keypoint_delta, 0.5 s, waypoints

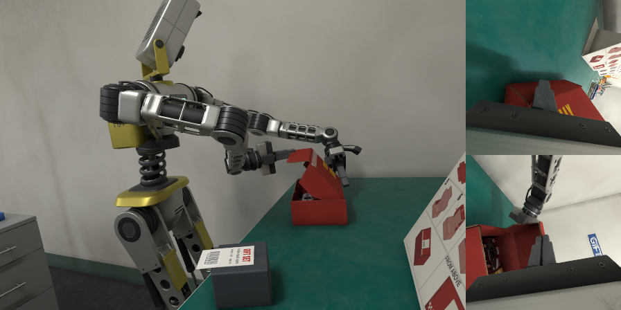R 184 188 1036, 99 -4 16, -4 -100 1, 2. L 355 314 1009, -1 71 -71, -20 -69 -69, 0. Base. Camera 379, -2 16 99, 99 13 0

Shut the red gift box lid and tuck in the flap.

R517553496496445500478429505 L498502499498497498499504504 B500500500
